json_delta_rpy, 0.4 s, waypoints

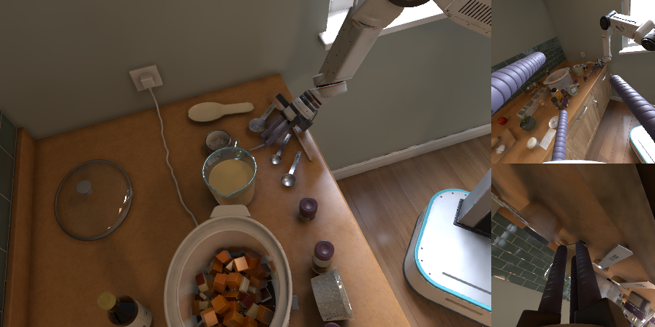R 318 -824 23, 69 -49 -53, -43 31 -85, 19. L 584 105 504, -12 -99 -7, -98 13 -11, 116. Camera 911 -486 923, -45 -33 -83, -48 87 -9

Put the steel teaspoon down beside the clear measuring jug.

{"right": {"position": {"x": -5.0, "y": 3.8, "z": 22.2}, "rotation": {"roll": -0.1, "pitch": -0.1, "yaw": 0.0}}, "left": {"position": {"x": 0.1, "y": -0.3, "z": 0.0}, "rotation": {"roll": -0.1, "pitch": -0.1, "yaw": 0.0}}}
